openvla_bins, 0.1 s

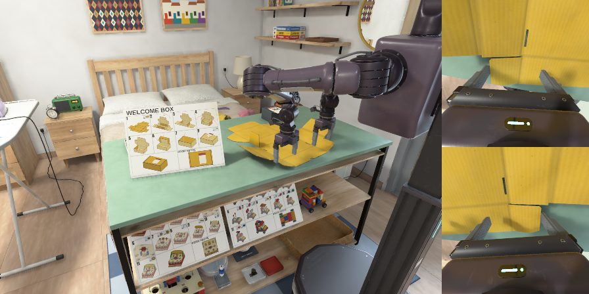R 520 -33 1300, -1 90 44, 83 -24 51, 110. L 298 41 1164, 5 88 47, 82 -30 49, 110. Base. Camera 613, -2 -89 -45

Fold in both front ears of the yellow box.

133 129 133 128 128 128 255 122 133 126 128 128 128 254 128 128 128
